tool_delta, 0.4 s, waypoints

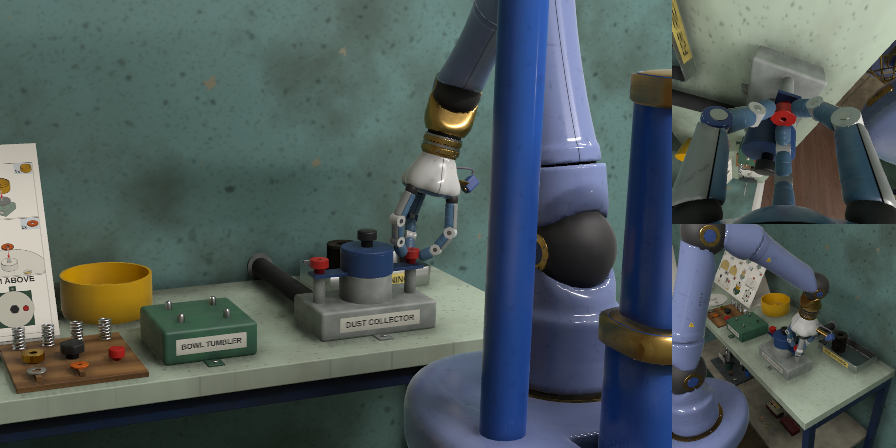R 123 407 1666, -24 97 -9, 21 -4 -98, 22, tips 0 -18 145, 15 8 145, -19 9 146. Base. Camera 521, 0 22 98, 100 -1 0

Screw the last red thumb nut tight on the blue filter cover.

R498501502499499514485t500506498i493498498m510494495 B500500500
